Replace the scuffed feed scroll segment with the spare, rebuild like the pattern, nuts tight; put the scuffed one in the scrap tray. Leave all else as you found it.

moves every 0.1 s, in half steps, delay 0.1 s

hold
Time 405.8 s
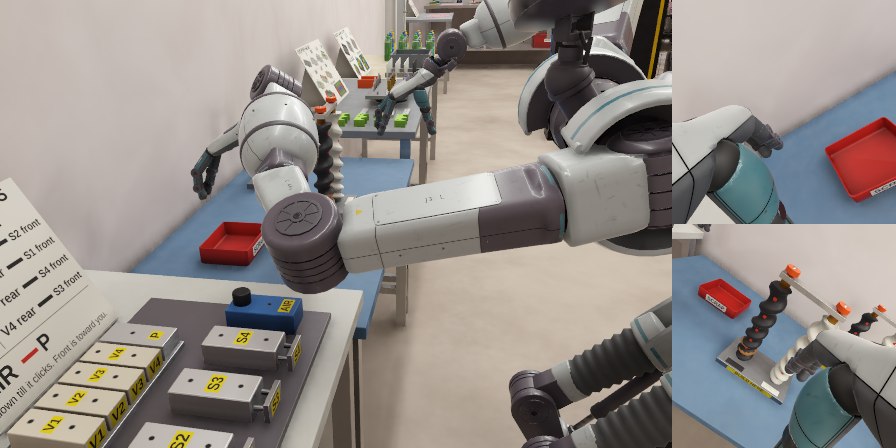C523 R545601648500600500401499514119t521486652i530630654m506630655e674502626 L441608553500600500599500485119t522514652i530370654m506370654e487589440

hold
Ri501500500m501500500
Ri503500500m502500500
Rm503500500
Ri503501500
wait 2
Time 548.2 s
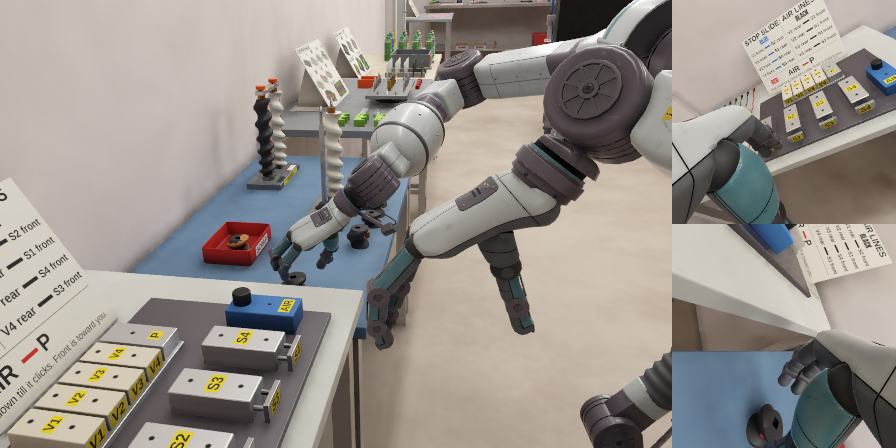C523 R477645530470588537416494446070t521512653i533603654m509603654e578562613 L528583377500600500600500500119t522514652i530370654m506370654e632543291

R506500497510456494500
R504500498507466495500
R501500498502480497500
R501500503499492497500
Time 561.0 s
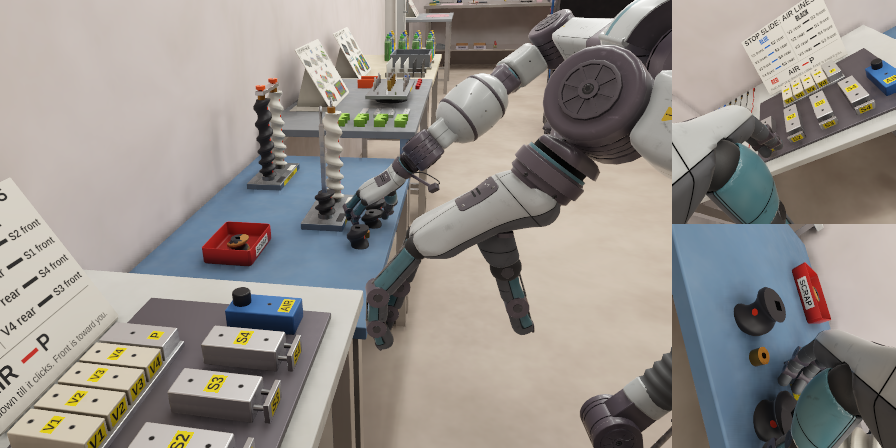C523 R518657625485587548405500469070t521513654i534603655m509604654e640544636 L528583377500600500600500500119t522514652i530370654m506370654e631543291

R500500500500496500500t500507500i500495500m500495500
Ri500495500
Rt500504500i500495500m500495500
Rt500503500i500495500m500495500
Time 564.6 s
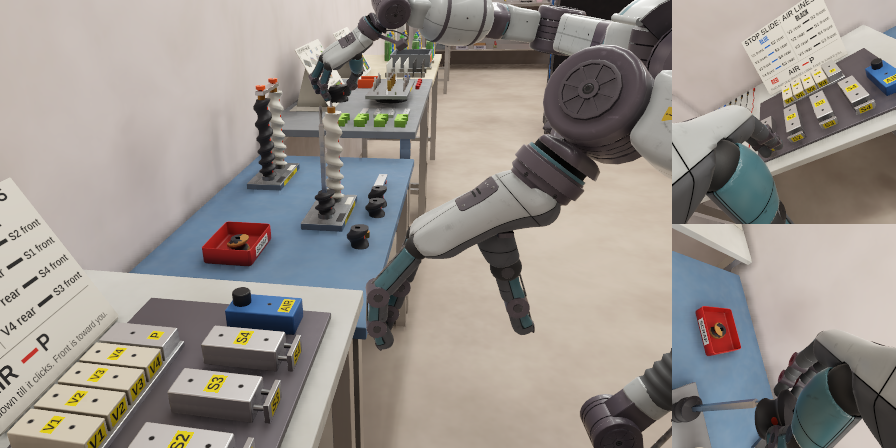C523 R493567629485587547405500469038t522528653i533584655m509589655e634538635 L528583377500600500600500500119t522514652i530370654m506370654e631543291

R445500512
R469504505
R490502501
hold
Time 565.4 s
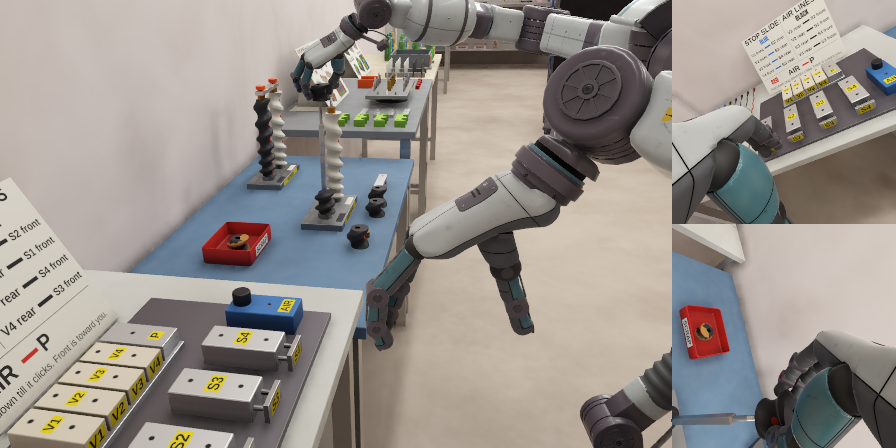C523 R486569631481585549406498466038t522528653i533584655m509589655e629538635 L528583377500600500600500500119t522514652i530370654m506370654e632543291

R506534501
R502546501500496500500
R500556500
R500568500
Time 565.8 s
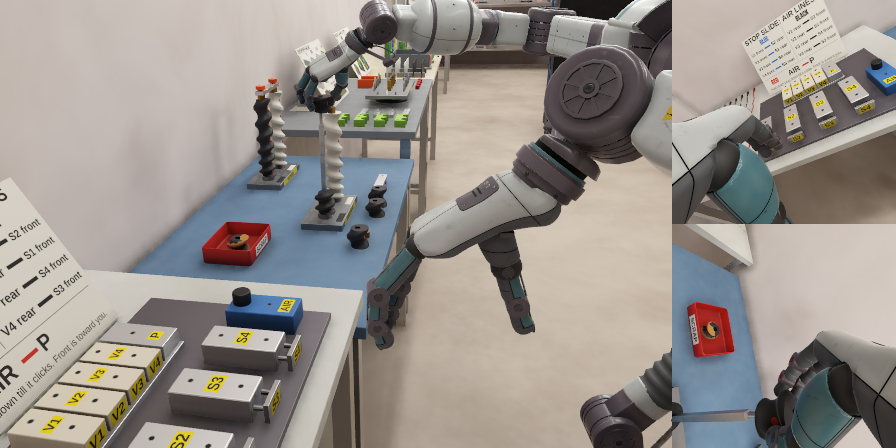C523 R487579631477584549408497461038t522528653i533584655m509589655e634539635 L528583377500600500600500500119t522514652i530370654m506370654e631543291

R500578500
R502590501
R503598499499500502500
R501602498
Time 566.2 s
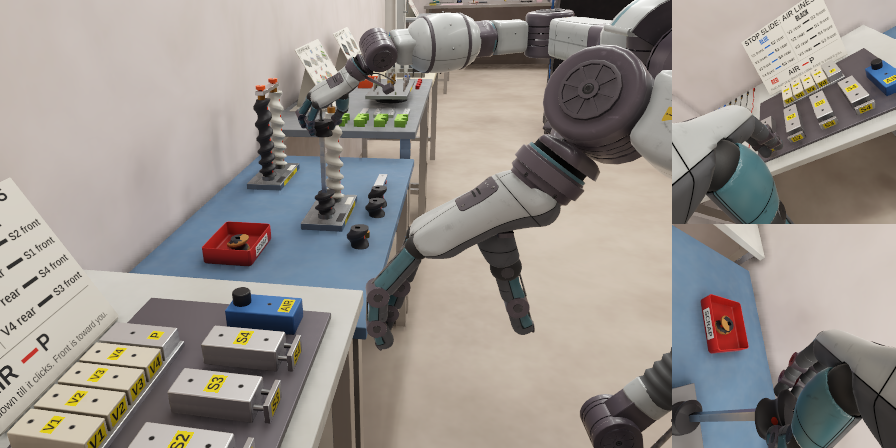C523 R487595631477584549408497461038t522529653i533585655m509589655e634540635 L528583377500600500600500500119t522514652i530370654m506370654e631543291

R503604499t500512498i500493498m499491497
R503604499
R503602499
R501594498
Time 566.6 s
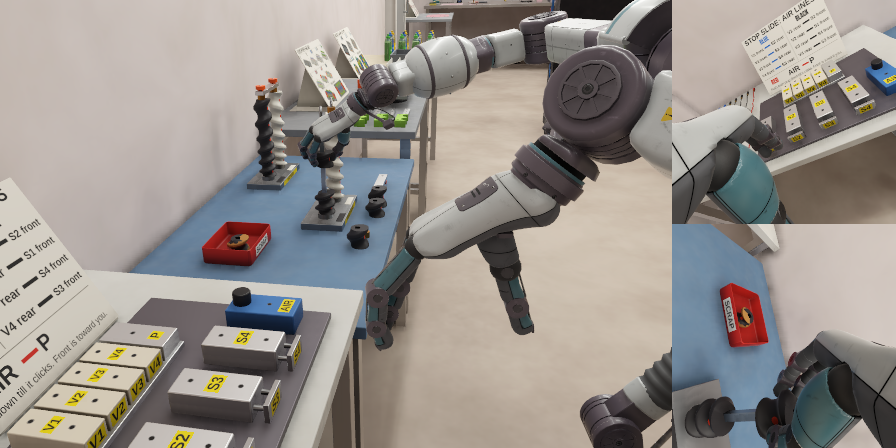C523 R487619631476584549408496461037t522529653i534583654m508590655e631543635 L528583377500600500600500500119t522514652i530370654m506370654e631543291

R503580499e479506500
R503558499
R501536498
R503520499
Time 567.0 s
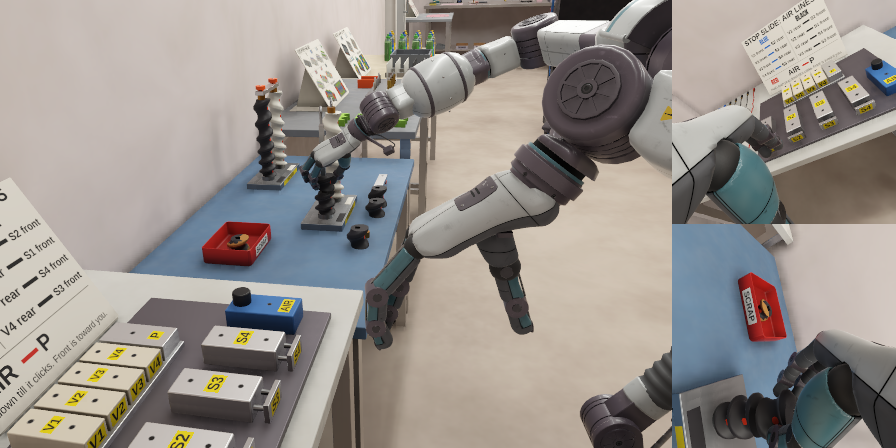C523 R487633631476584549408496461036t521529653i534583654m508590655e627545634 L528583377500600500600500500119t522514652i530370654m506370654e631543291

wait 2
Rt501505499i499498499m500495498
Rt500499500i500499500m500499500
Ri500501500m500501500
Rt500499500
Rt500499500i500501500m500501500
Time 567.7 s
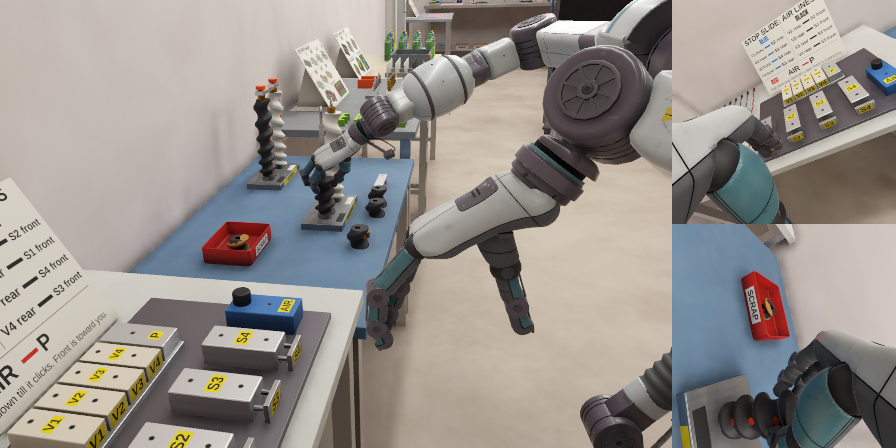C523 R487633631476584549408496461039t521528653i535584654m508591655e627545634 L528583377500600500600500500119t522514652i530370654m506370654e631543291

Rt500498500i500501500
Rt500494500i500505500m500504500
Rt501491500i499513499m501508499
Rt501489501i499516500m501512499
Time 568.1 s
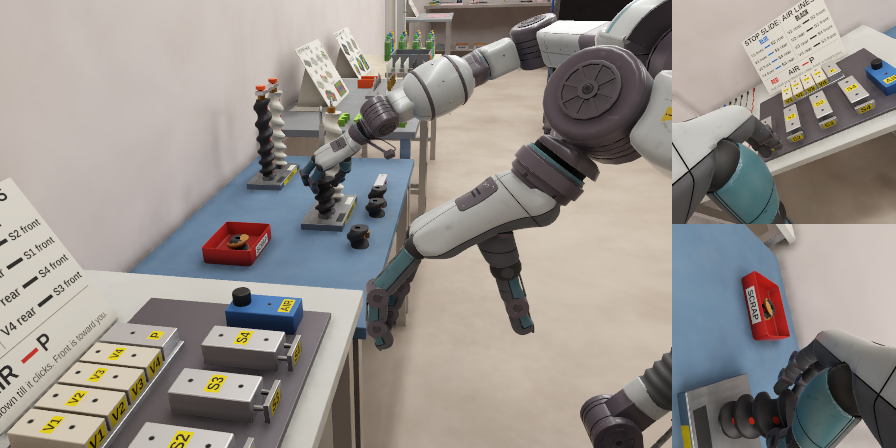C523 R487633631476584549408496461050t521523653i535591654m508596655e627545634 L528583377500600500600500500119t522514652i530370654m506370654e631543291

Rt501489500i499513500m501510499
Rt500493500m501504500
Ri500502500m500499500
hold
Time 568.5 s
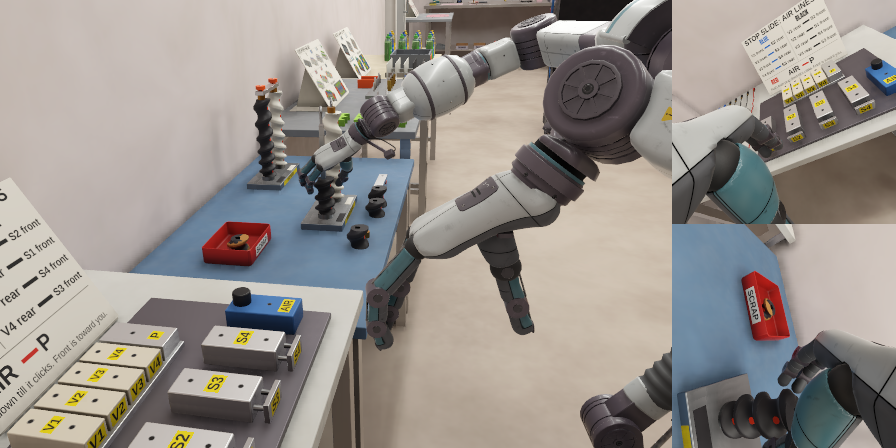C523 R487633631476584549408496461070t521513653i534603654m509604654e627545634 L528583377500600500600500500119t522514652i530370654m506370654e631543291

Rm500499500
R503498490
R512492475
R522482455
R531472439
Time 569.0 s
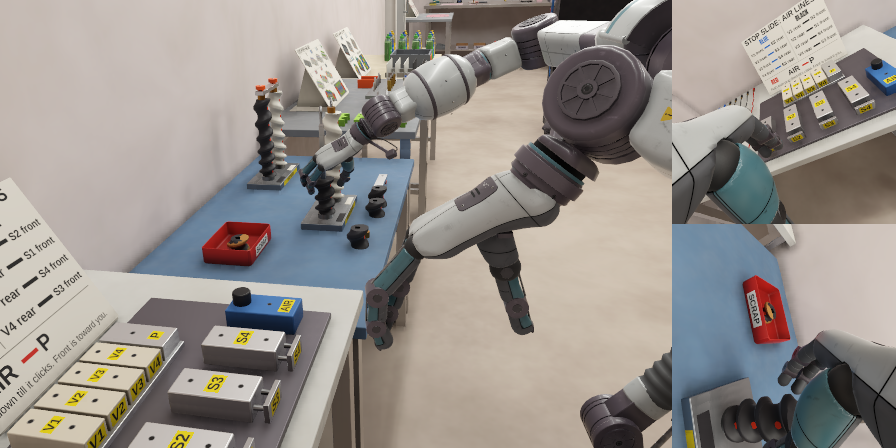C523 R488632627476584549408496461070t521513653i534603654m509604654e628545634 L528583377500600500600500500119t522514652i530370654m506370654e632543291

R539476437
R550490450499502497500
R565510471498504496500
R580526493498506496500
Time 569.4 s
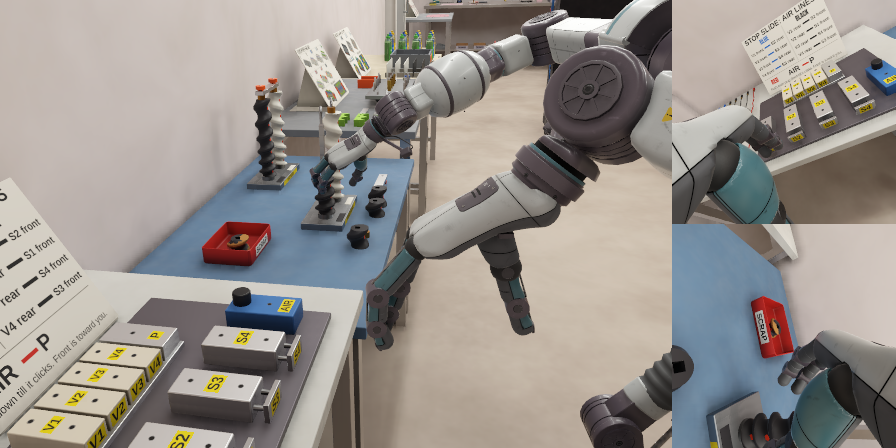C523 R500629615477584549407497463070t521513653i534603654m509604654e636543635 L528583377500600500600500500119t522514652i530370654m506370654e632542291

R586538520498506496500
R580542542498506496500e562492501
R569544556498506496500e554496499 Le500500500
R558544564498504496500
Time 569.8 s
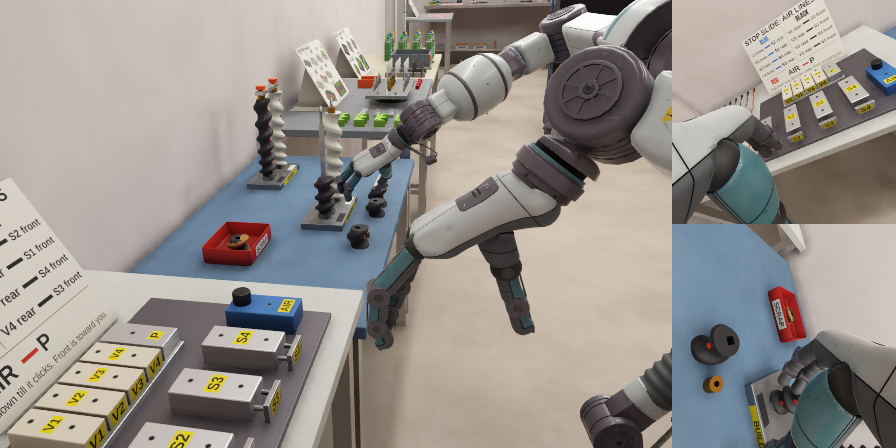C523 R517638623482586548406499467070t521513653i534603654m509603654e649541636 L528583377500600500600500500119t522514652i530370654m506370654e631543291

R547536559498504496500
R538534545
R523518527499502497500
R510506510
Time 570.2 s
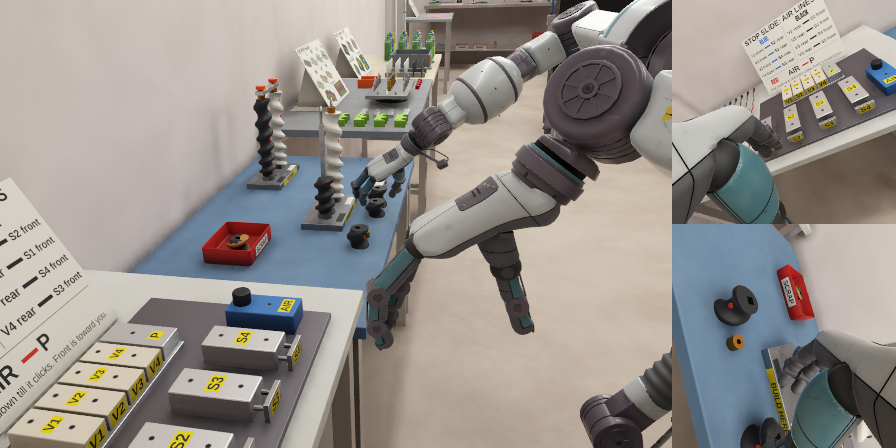C523 R525644633484586548405500469070t521513653i534603654m509603654e654539635 L528583377500600500600500500119t522514652i530370654m506370654e632542291

hold
hold
hold
R496520511
R493538524
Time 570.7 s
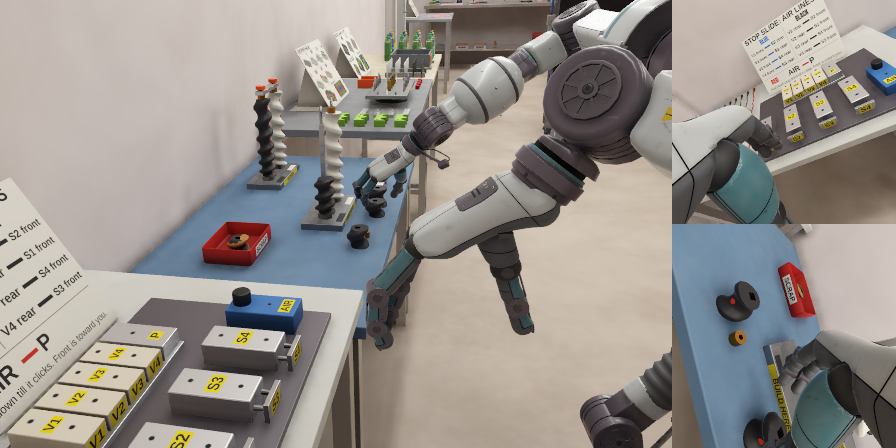C523 R525644633485587548405500469070t521513653i534603654m509604654e654539635 L528583377500600500600500500119t522514652i530370654m506370654e631542291

R490548533
R488546537
R487538534
R489526531
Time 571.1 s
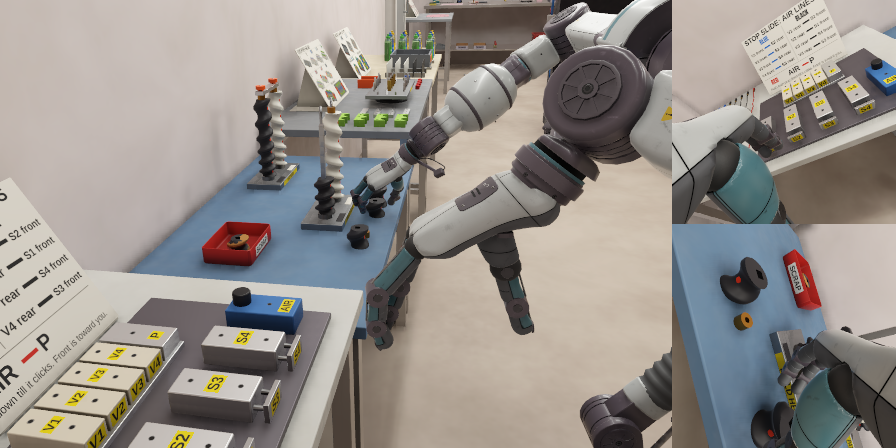C523 R523654640485587548405501469070t521513653i534603654m509604654e647541636 L528583377500600500600500500119t522514652i530370654m506370654e631542291

R494512518
R499504506
hold
hold
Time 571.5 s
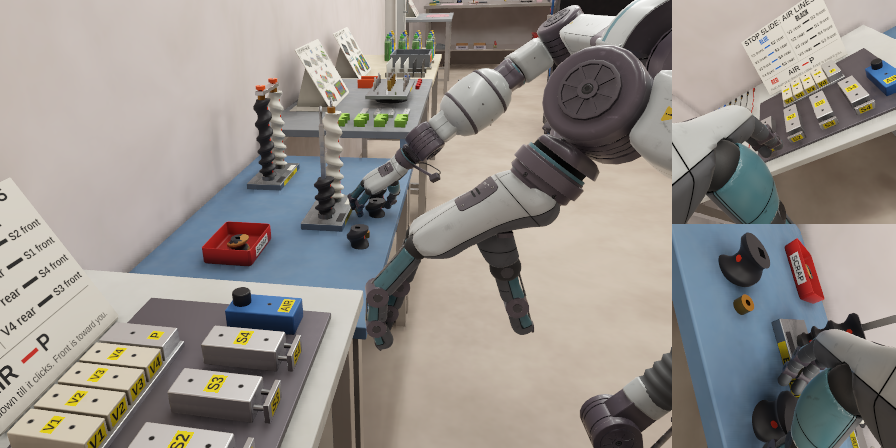C523 R522657643485587548405500469070t521513653i534603654m509604654e646542636 L528583377500600500600500500119t522514652i530370654m506370654e631542291

Rt500502500i500498500m500498500
R501500498500502500500t500506500i500495500m500495500
Ri500495500
R500500500t500505500i500495500m500495500
Rt500504500i500495500m500495500
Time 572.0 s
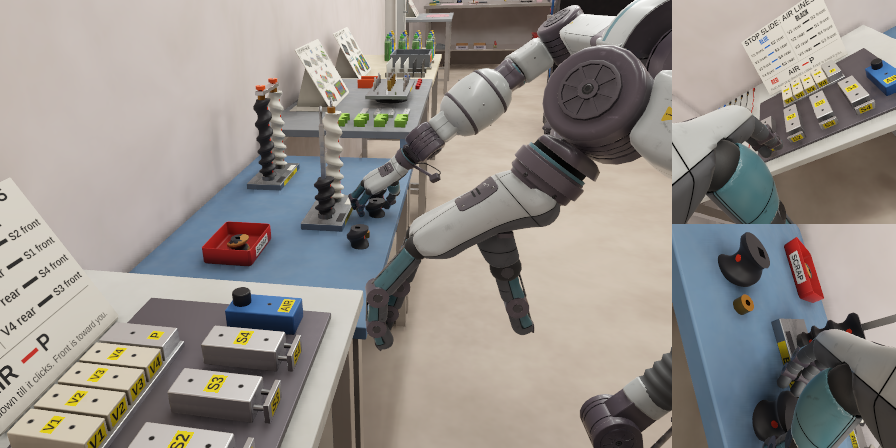C523 R522657643485587548405500470061t521517653i534599654m509599654e646542636 L528583377500600500600500500119t522514652i530370654m506370654e631542291

Rt500504500i500495500m500495500
Ri500495500m500495500
Rt500503500i500495500m500495500
Rt500504500i500495500m500495500
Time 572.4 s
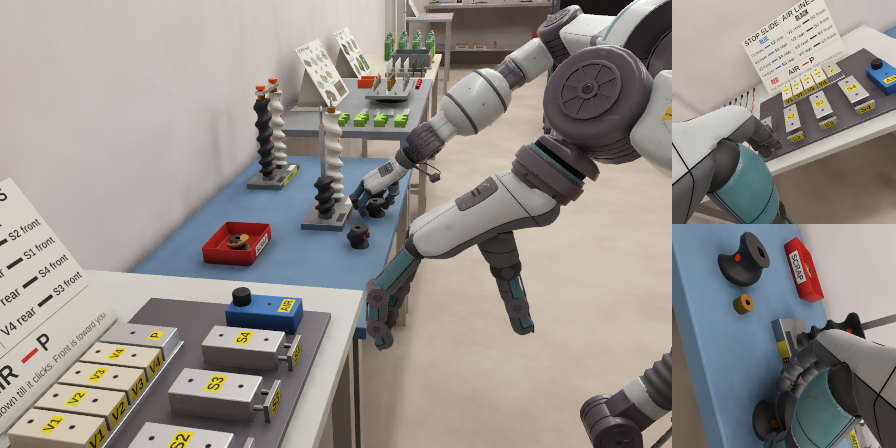C523 R522657643485587548405500470049t521522653i534592654m509592654e646542636 L528583377500600500600500500119t522514652i530370654m506370654e631542291

Ri500495500m500495500
Rt500504500i500496500m500495500
Rt500504500i500496500m501500500
Rt500499500i500496500m500501500
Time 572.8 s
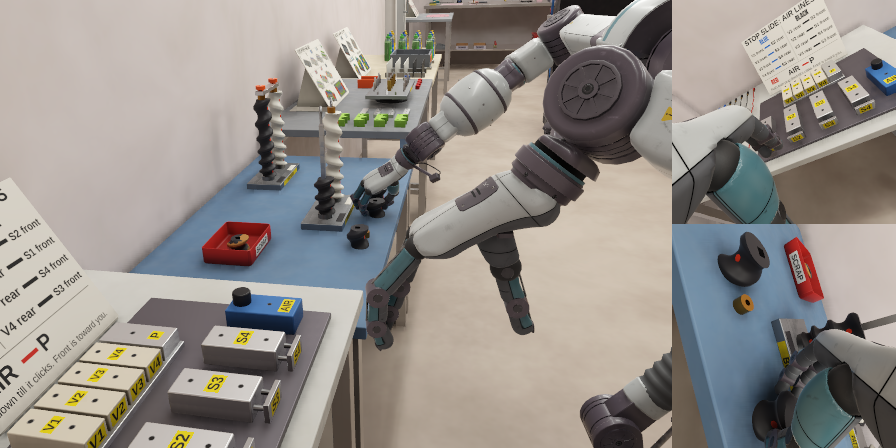C523 R522657643485587548405500470042t522525653i534586654m509588655e646542636 L528583377500600500600500500119t522514652i530370654m506370654e631542291

Ri500496500
Ri500496500
Rt500501500i500501500
Rt500507499i500499499m500497499
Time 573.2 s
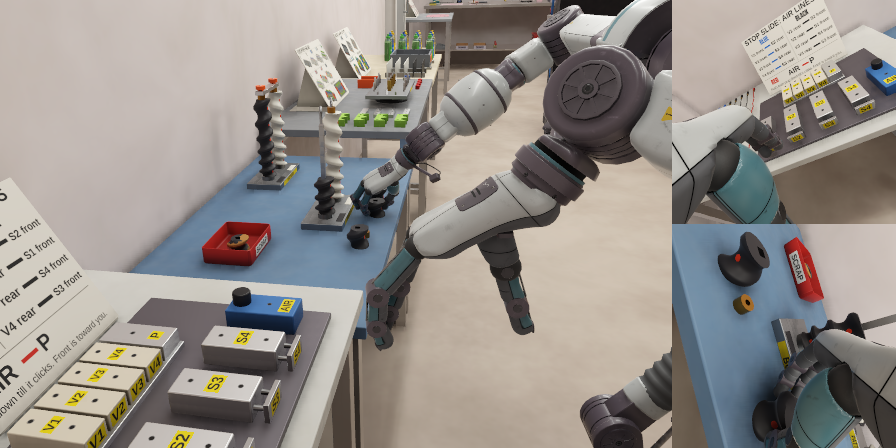C523 R522657643485587548405500470042t521523653i534583655m509589655e646542636 L528583377500600500600500500119t522514652i530370654m506370654e631542291

R500494500t501512499i499496499m500495499
R500474500t501515498i499493499m500493498
R500446500t500512498m500493498
R498416499t500513497i499492498m500491497
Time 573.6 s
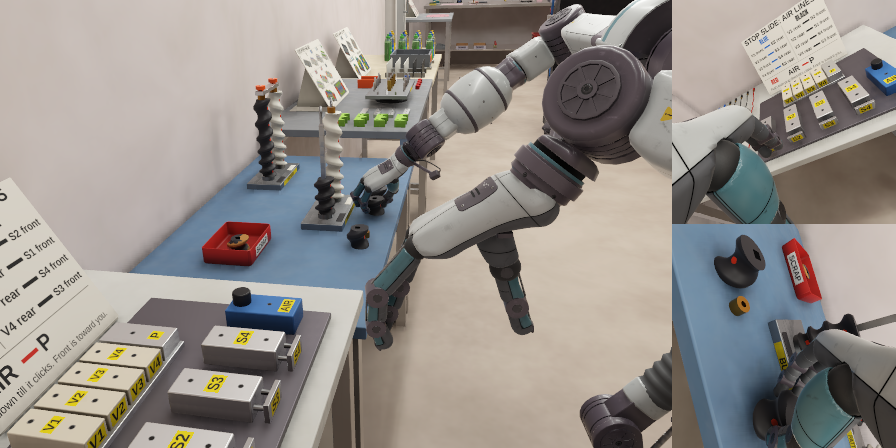C523 R522651643485587548405500470037t522528653i534583655m509589655e649541636 L528583377500600500600500500119t522514652i530370654m506370654e631542291

R497396498e548480498
R490386497t500512498e541484496
R486384496e534488497
R484386495
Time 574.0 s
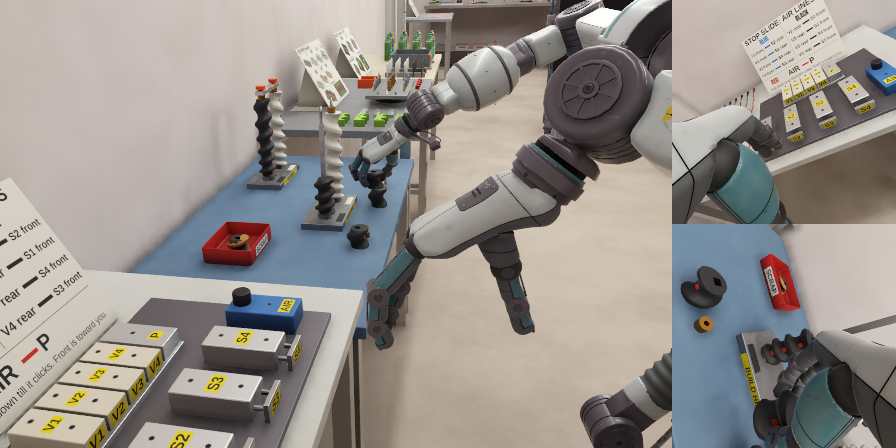C523 R520628643485587548405500469037t522528653i534582654m509588654e657537635 L528583377500600500600500500119t522514652i530370654m506370654e632542291

R484386495
R482388494
R482386494
R477386491e497502501
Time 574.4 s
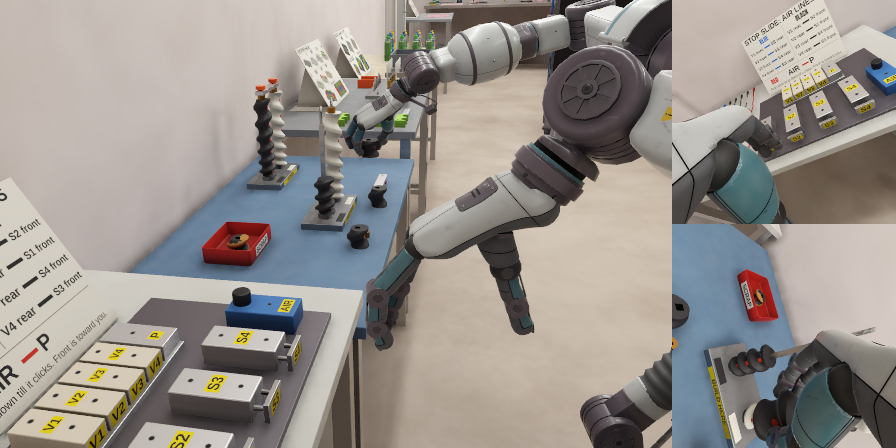C523 R517607642485587548405500469037t521528653i534582654m509588654e660535635 L528583377500600500600500500119t522514652i530370654m506370654e632542291

R471388490e485510503
R460392489
R451398485500500500500
R440404479
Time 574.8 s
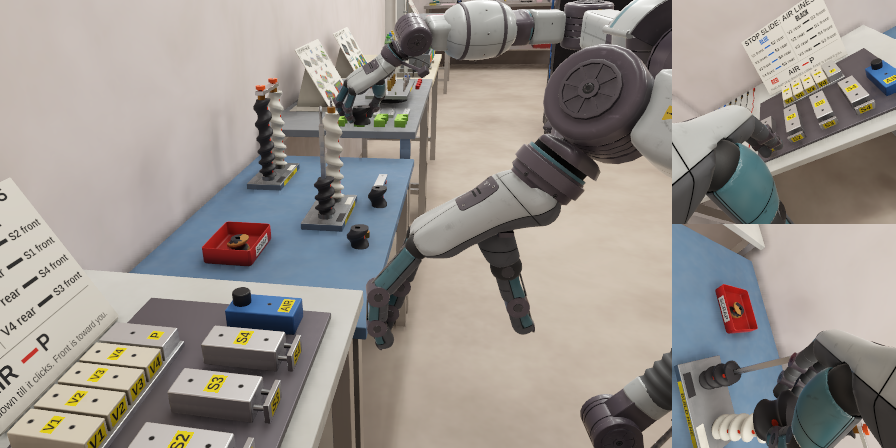C523 R511584639485587547405500469037t521528653i534582654m509588654e657536635 L528583377500600500600500500119t522514652i530370654m506370654e632542291

R431412476
R421434473
R413456470
R424482475
